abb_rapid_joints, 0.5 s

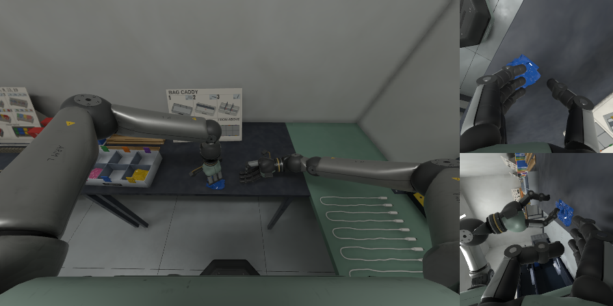R joints 72 49 -113 92 7 41 -120, 521 -46 876, 1 98 -21, -1 -21 -98, 21, tips 0 27 111, 23 66 147, 0 66 147, -23 65 147. L joints 93 16 -115 95 -70 -10 20, 538 93 804, 16 11 -98, 83 52 19, 35, tips 0 27 145, 23 -25 147, 0 -26 147, -23 -26 147. Torso joints 708. Base. Head 0 49. Camera 134 -1 1431, 66 0 -75, 0 -100 0
T_ROB_R: MoveAbsJ [72.2,48.9,-113.3,91.9,7.1,41.4,-119.6], vmax, fine, tool0;
T_ROB_R: g_MoveTo 20.9;
T_ROB_R: Set_thumb [0.0,27.1,110.9];
T_ROB_R: Set_index [23.0,65.6,146.9];
T_ROB_R: Set_middle [0.0,65.6,146.8];
T_ROB_R: Set_ring [-23.0,65.4,146.9];
T_ROB_L: MoveAbsJ [92.8,16.4,-114.7,94.7,-70.0,-9.7,20.3], vmax, fine, tool0;
T_ROB_L: g_MoveTo 35.5;
T_ROB_L: Set_thumb [0.0,27.3,144.9];
T_ROB_L: Set_index [23.0,-25.3,146.7];
T_ROB_L: Set_middle [0.0,-25.8,147.1];
T_ROB_L: Set_ring [-23.0,-25.6,146.6];
Set_torso [707.8];
Set_base [0.0,0.0,0.0];
Set_head [0.0,48.8];

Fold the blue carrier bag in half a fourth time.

T_ROB_R: Set_thumb [0.0,27.2,110.9];
T_ROB_R: Set_index [23.0,65.6,147.5];
T_ROB_R: Set_middle [0.0,65.3,147.1];
T_ROB_R: Set_ring [-23.0,65.1,146.7];
T_ROB_L: MoveAbsJ [91.0,16.3,-115.9,92.1,-67.8,-10.6,16.5], vmax, fine, tool0;
T_ROB_L: g_MoveTo 35.6;
T_ROB_L: Set_thumb [0.0,27.2,145.3];
T_ROB_L: Set_index [23.0,-25.4,146.6];
T_ROB_L: Set_middle [0.0,-25.5,147.2];
T_ROB_L: Set_ring [-23.0,-26.2,147.2];
